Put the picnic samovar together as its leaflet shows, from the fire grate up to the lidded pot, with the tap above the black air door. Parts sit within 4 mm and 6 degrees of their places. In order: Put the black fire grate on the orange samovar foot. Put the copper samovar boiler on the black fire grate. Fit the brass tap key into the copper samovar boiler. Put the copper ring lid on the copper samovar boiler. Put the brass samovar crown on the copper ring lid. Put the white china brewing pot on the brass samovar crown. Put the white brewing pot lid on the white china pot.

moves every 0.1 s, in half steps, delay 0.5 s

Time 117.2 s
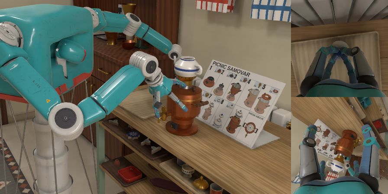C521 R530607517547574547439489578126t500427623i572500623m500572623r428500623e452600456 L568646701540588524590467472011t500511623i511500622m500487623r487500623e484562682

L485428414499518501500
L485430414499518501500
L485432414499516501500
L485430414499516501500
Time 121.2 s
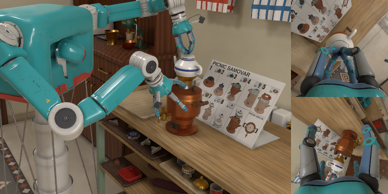C521 R530607517547574547439489578126t500427623i572500623m500572623r428500623e452600456 L552576587535593491549474417011t500511623i511500623m500487623r487500623e506541657

Lt500494497i492499497m499510495r510499495
Lt500498499i497500499m500504498r504500498
Lt500501500i501500500m500499500r499500500
Lt500502500i502500500m500498500r498500500
Lt500503500i503500500m500497500r497500500
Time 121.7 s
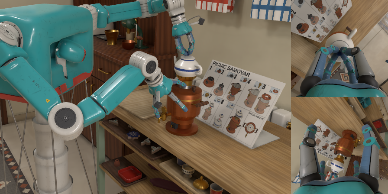C521 R530607517548574547439489578126t500427623i572500623m500572623r428500623e452600456 L552577587535593491549474417011t500511623i512500623m500487623r487500623e506542657

Lt500504500i504500500m500496500r496500500
Lt500505500i505500500m500495500r495500500
Lm500494501r495500500
Li503500500r495500500
Lm500495501r498500500
L497494500t500502500i502500500m500494501
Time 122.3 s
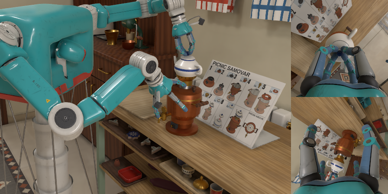C521 R530607517547574547439489578126t500427623i572500623m500572623r428500623e452600456 L552577587535593491549474417017t500514623i514500623m500485623r484500623e506542657

L496476502i502500500m500493501
L493454502m500496501
L487440502m500502500
L479436505t500505500i505500500m500499500r496500500
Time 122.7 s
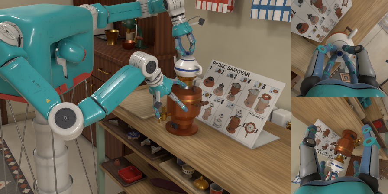C521 R530607517548574547439489578126t500427623i572500623m500572623r428500623e452600456 L552577587535593491549474417024t500519623i518500623m500481622r480500623e506542657

L461444511t500513500i513500500m500490500r487500500
L439454518t500515500i515500500m500487500r485500500
L419462521i512500500
L412472523
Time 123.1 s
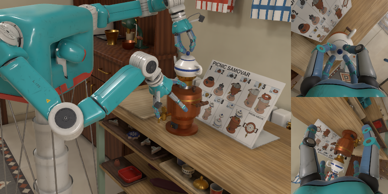C521 R530607517547574547439489578126t500427623i572500623m500572623r428500623e452600456 L551571587535593491549474417032t500520623i520500623m500475623r479500623e506539656

L426482520
L447488514
L472492507501500501500
hold
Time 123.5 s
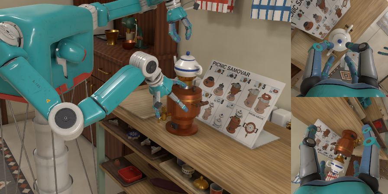C521 R530607517547574547439489578126t500427623i572500623m500572623r428500623e452600456 L544561589535593491549474417049t500532623i530500623m500469624r469500623e503535659

hold
hold
hold
L497498500
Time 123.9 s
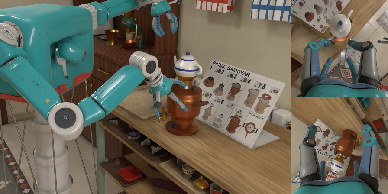C521 R530607517547574547439489578126t500427623i572500623m500572623r428500623e452600456 L528557594535593491549474417060t500536623i537500623m500464623r463500623e498531665

hold
hold
hold
hold
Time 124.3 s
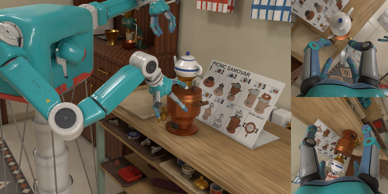C521 R530607517547574547439489578126t500427623i572500623m500572623r428500623e452600456 L527557594535593491549474417060t500536623i537500623m500464623r463500623e498531665

hold
hold
hold
hold
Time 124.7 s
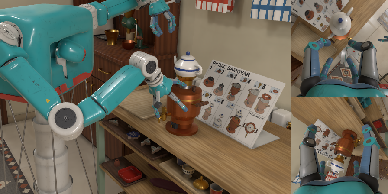C521 R530607517548574547439489578126t500427623i572500623m500572623r428500623e452600456 L527557594535593491549474417060t500536623i537500623m500464623r463500623e498531665

hold
hold
hold
hold
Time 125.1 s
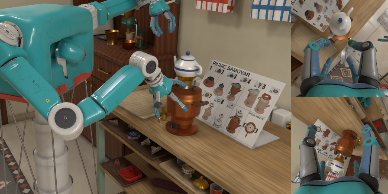C521 R530607517548574547439489578126t500427623i572500623m500572623r428500623e452600456 L527557594535593491549474417060t500536623i537500623m500464623r463500623e498531665

done
